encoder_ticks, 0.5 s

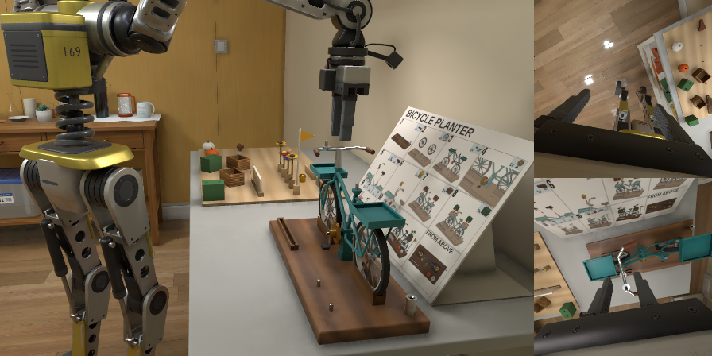R joints 58 133 -90 78 116 -73 -7, 17 -698 250, -2 1 -100, -78 -62 1, 38. L joints 122 53 -97 117 116 -98 65, 354 197 382, 0 0 -100, 0 -100 0, 110. Torso joints 484. Base. Camera -736 -938 404, 84 44 -30, 47 -88 1
2703,3558,1029,2940,3373,1213,1971,38,3438,2646,950,3377,3368,930,2789,110,484,0,0,2048

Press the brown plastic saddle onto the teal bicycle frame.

2689,3571,1064,2935,3379,1181,1967,38,3437,2647,950,3378,3368,931,2789,110,484,0,0,2048
